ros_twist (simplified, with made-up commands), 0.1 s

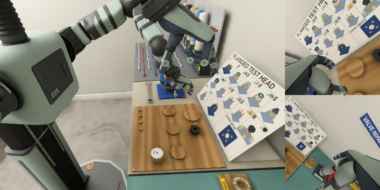R 509 -105 427, -1 0 -100, 100 1 -1, 61, tips 13 -11 103, 13 89 104, 5 37 62, -9 34 56. L 551 221 127, 0 0 -100, -90 -44 0, 58, tips 13 -4 104, 19 -74 105, 5 -75 105, -8 -34 56. Base. Camera 464 -390 573, -14 79 -59, 99 13 -6

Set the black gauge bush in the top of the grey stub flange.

right_twist: {linear: {x: 0.001, y: -0.004, z: -0.001}, angular: {x: 0.00, y: 0.00, z: 0.00}}
right_gripper: {position: 0.061}
right_thumb: {thumb_x: 0.000, thumb_y: 0.000, thumb_z: 0.000}
right_index: {index_x: 0.000, index_y: 0.000, index_z: 0.000}
right_middle: {middle_x: 0.000, middle_y: 0.000, middle_z: 0.000}
right_ring: {ring_x: 0.000, ring_y: 0.000, ring_z: 0.000}
left_twist: {linear: {x: 0.089, y: -0.195, z: -0.086}, angular: {x: 0.00, y: 0.02, z: 0.34}}
left_gripper: {position: 0.058}
left_thumb: {thumb_x: 0.000, thumb_y: 0.000, thumb_z: 0.000}
left_index: {index_x: 0.000, index_y: 0.000, index_z: 0.000}
left_middle: {middle_x: 0.000, middle_y: 0.000, middle_z: 0.000}
left_ring: {ring_x: 0.000, ring_y: 0.000, ring_z: 0.000}
cmd_vel: {linear: {x: 0.000, y: 0.000}, angular: {z: 0.00}}
